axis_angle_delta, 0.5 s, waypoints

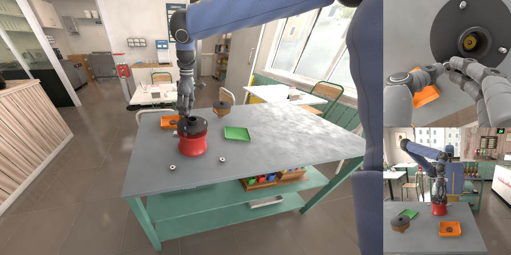R 725 -64 1028, 1 0 -100, -85 53 -1, 7, tips 0 -16 176, 15 13 177, -15 14 177. Camera 143 -14 1335, 82 -10 -57, -12 -99 0

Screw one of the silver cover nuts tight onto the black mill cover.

position: -0.3 -0.2 -0.4; rotation: 0.00 0.01 -1.00 56.1; gripper: 0.0; thumb: 0.0 0.4 -0.1; index: 0.0 -0.1 0.0; middle: 0.0 -0.3 -0.1
